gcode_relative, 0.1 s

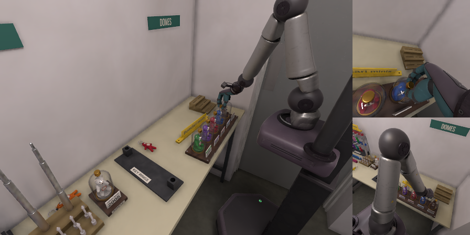R 451 -40 991, 6 12 -99, 90 -43 0, 16, tips 16 29 125, 23 60 125, 6 60 124, -10 41 61, -21 40 55. Base. Camera -43 797 1499, 62 -57 -54, -68 -73 0

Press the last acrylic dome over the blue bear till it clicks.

G91 G1 X0.1 Y-0.2 Z4.4 A0.0 B0.0 C0.0 S0.5
